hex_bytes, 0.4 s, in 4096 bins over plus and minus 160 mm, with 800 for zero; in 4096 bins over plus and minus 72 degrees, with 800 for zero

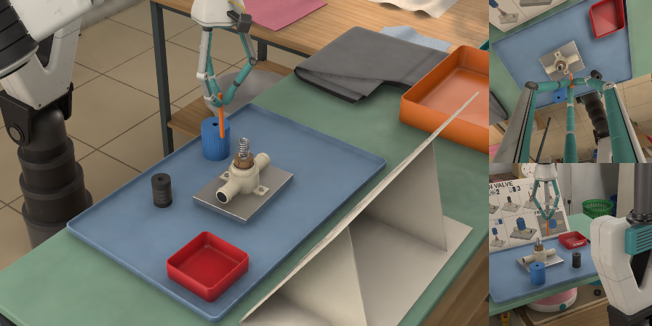R -43 631 1038, 1 100 0, -100 1 -1, 3, tips 0 -6 199, 8 5 199, -7 4 199. Camera 843, 0 59 80, 100 1 0

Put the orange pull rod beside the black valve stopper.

8B7B9B9EB800800800FF4800800800800800800800800800
